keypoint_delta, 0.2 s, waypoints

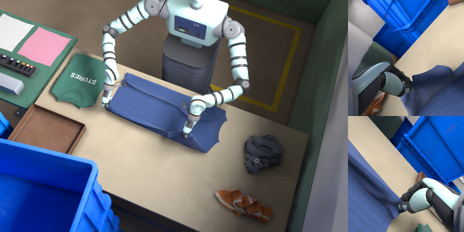R -301 1801 1017, -4 99 -10, -37 -10 -92, 0, tips 11 29 105, 17 40 105, 3 42 106. L 145 1706 805, 0 100 0, 38 0 93, 0, tips 12 -30 105, 18 -41 105, 4 -40 105. Base. Camera 2671, 4 88 47, 100 -5 0

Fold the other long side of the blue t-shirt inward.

R500500500500500499500500500t506532484i498481490m501488493 L500500500500500500500500500t505468483i498520489m500510494 B500500500
